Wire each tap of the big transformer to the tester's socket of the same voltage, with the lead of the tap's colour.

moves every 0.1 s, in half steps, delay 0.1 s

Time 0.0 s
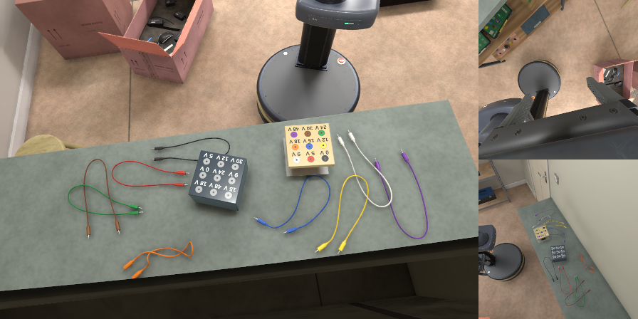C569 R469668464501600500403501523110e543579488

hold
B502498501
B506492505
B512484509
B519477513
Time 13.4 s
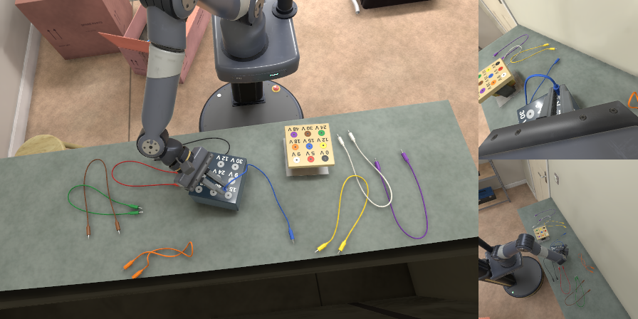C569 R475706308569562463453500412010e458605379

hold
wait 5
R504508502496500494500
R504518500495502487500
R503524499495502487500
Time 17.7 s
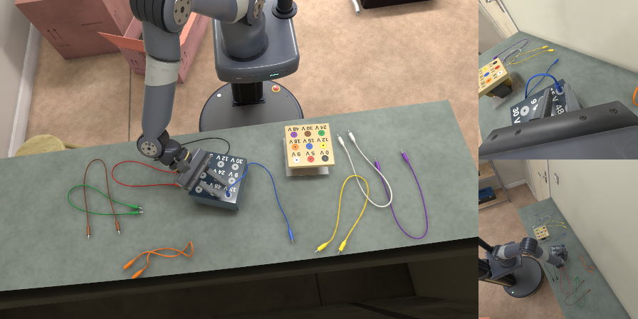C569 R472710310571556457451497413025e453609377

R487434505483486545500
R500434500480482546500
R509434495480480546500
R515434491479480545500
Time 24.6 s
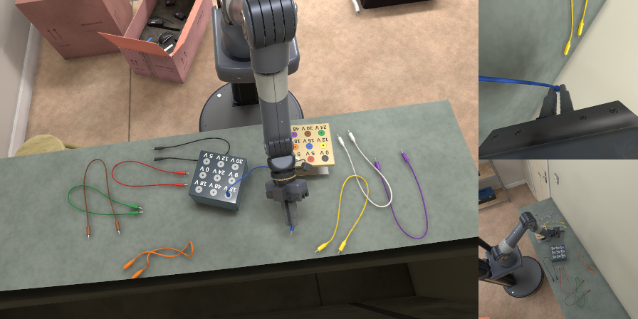C569 R520724287515555418575440473010e504615366

R499478513507536462500
R501480513507536464500
R500480515507538464500
R501482518505538463500
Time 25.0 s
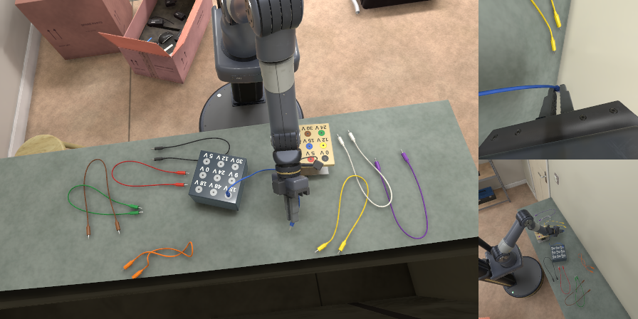C569 R520720290507556418544424452010e506611369

R501482518505536463500
R501482518505536463500
R502484520506536466500
R502486520506536466500
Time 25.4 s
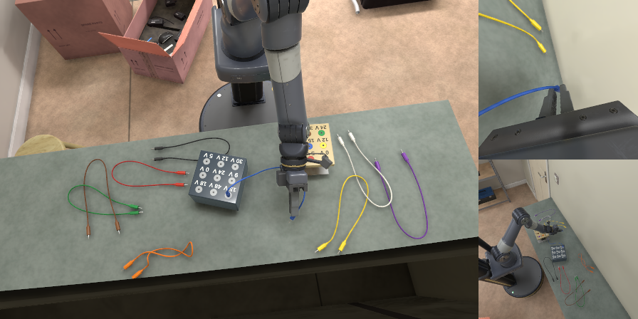C569 R521717294500559419506419441010e509606374

R504484521504538465500
R504486521504538465500
R504486521504538465500
R503488523505538463500
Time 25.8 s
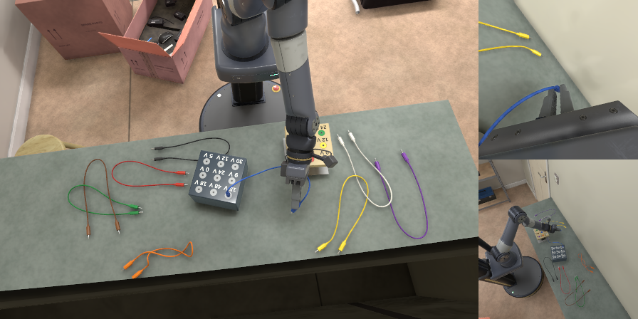C569 R522714298493563422468425442010e511603379

R503488523505536467500
R503492514504522480500
hold
hold
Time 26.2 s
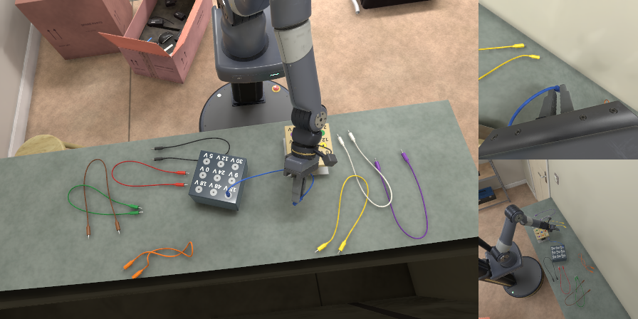C569 R523712302490567426443435450010e512600382

hold
R497500501
R497498503499504497500
R500494511502518486500
R505490519505530474500
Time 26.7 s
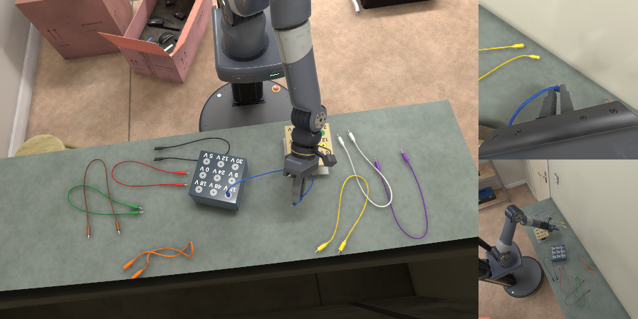C569 R523712302489567426442436450010e512600382

R507490525505538467500
R507490525504540465500
R506490522505540467500
R505492524507540468500
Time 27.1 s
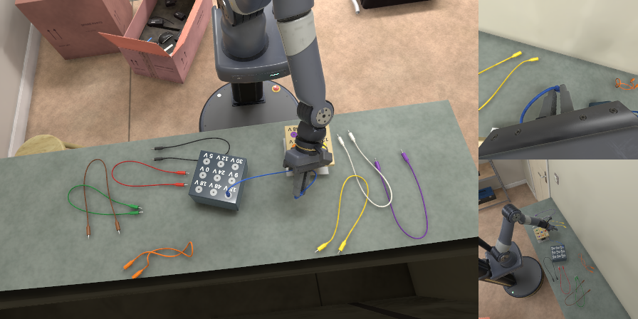C569 R525710306486572432418453468010e513597386

R507492525506540466500
R507492525506542466500
R507492525507542468500
R507490525508540471500
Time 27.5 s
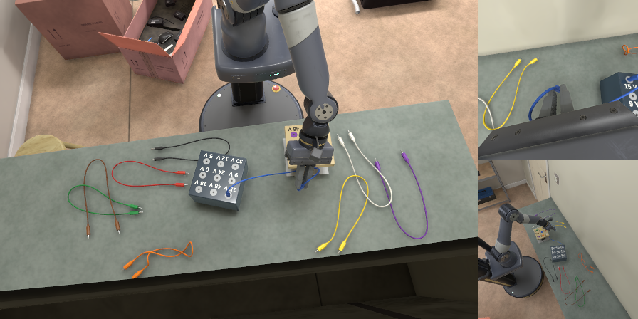C569 R526708311485578440403478495010e512594390

R506490527509542469500
R507490529509542469500
R508490532509542469500
R510488537510542472500
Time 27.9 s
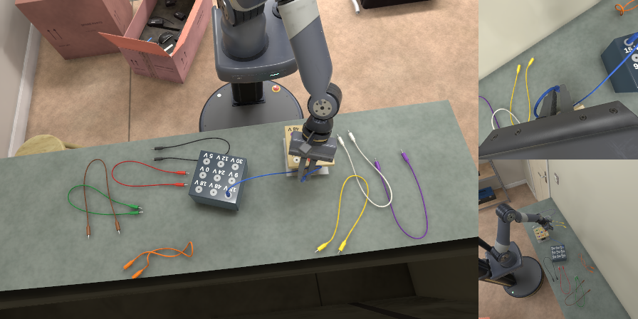C569 R528706316486585449403499525010e511592393

R514482549509544473500
R518476564504538480500
R520462585493518497500
R521460594484496517500
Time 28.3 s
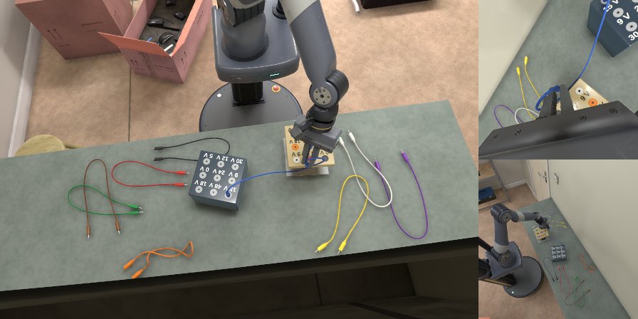C569 R532703327489590458417515554010e509588400

R518488580486486527500
R513520557492486529500
R505538530500492522500
R501538509503498512500
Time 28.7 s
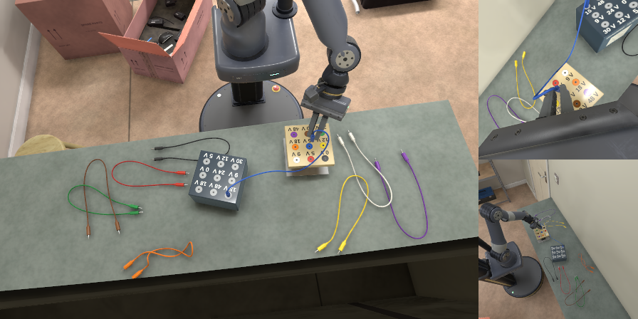C569 R536700344477583449412506548010e514585411

R497524501504500506500
hold
hold
hold
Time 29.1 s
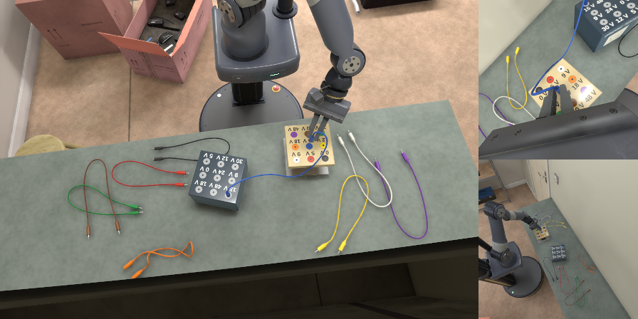C569 R536706345473582450412499547010e518588407

hold
hold
hold
R496498498
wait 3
R497510501
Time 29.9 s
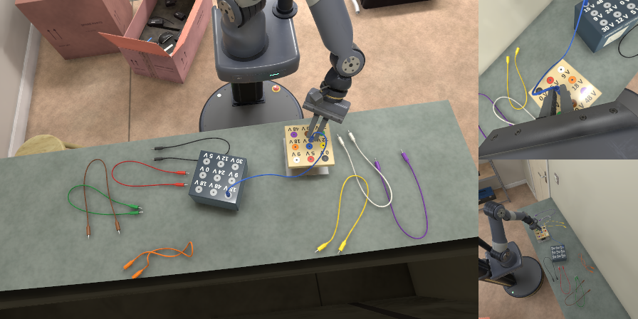C569 R535705345473582450412500547010e518587407

R497520501498502499500
R498524499
R498522499498502499500
R498518499
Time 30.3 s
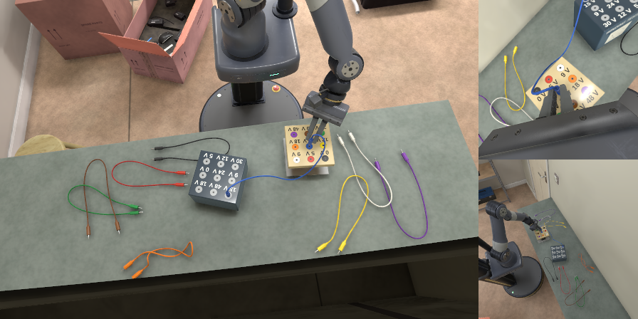C569 R535710345472582450412500548010e520589405

R499512502
R499510502
R496510500
R496508500
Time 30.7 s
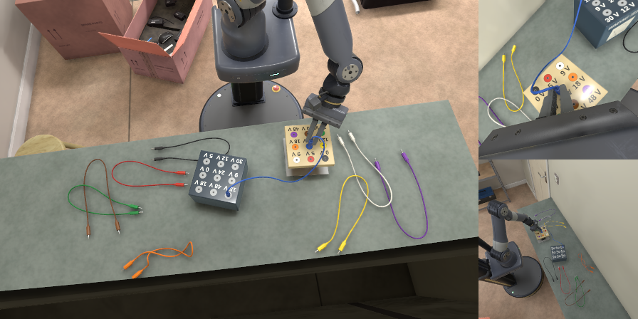C569 R536712345472582449413501549010e522591403

hold
hold
hold
R496510500
R497518501
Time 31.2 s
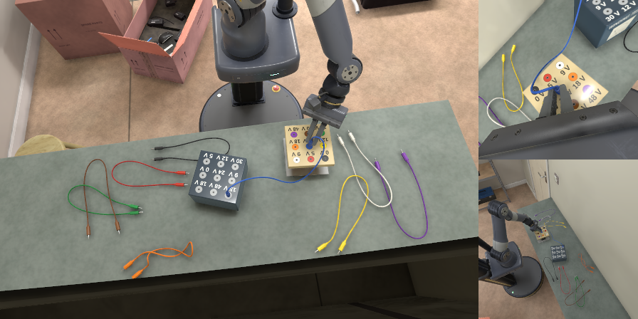C569 R536713345473582449413501549010e523591403

R497522501
R498524499
R498522499
hold
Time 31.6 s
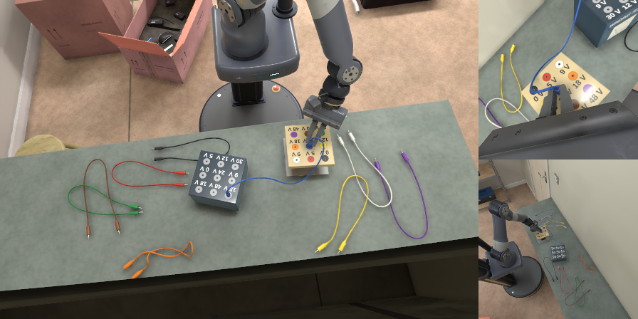C569 R536715345472581448413501549010e525593402

hold
R496508498
R496500498
R497498501
R497498501
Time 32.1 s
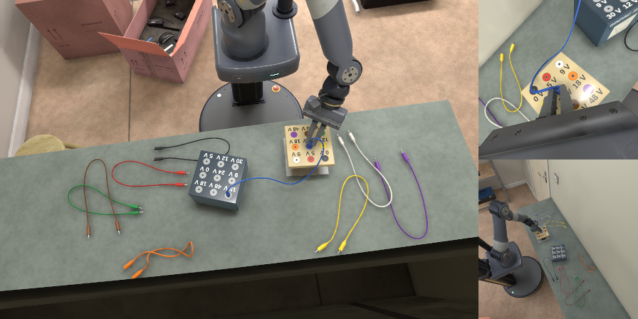C569 R536715345472582450413500549010e524592402

hold
hold
R497498501500500500516
hold
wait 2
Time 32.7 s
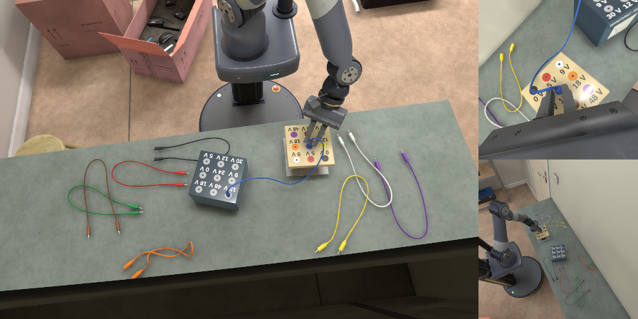C569 R536714345472582450413500549017e524592402

R500488504499498497500
R505470513496496494500
R498452519491500485500
R482436516486506472500
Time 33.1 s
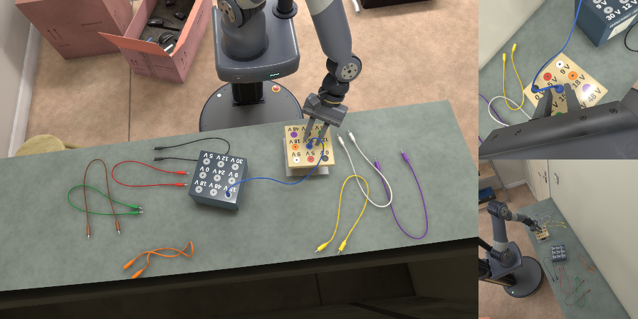C569 R536711346475582448412503547026e522590405

R455440505487518464500
R427460487490530463500
R411478473491538464500
R407488469491540464500
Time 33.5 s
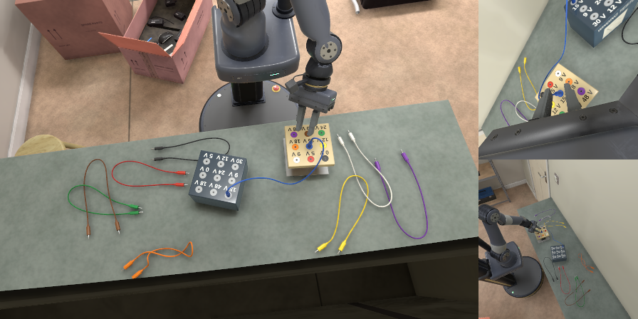C569 R527700347487581443423528557026e506581415

R407492467493540466500
R407494467493540466500
R406494466493542466500
R405496468492542468500
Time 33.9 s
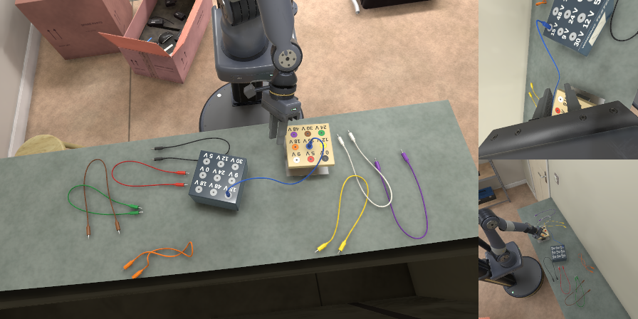C569 R508698340492581442453549574026e496580416

R405496468492542468500
R401496467490542467500
R418494472492534473500
R443496480495524481500
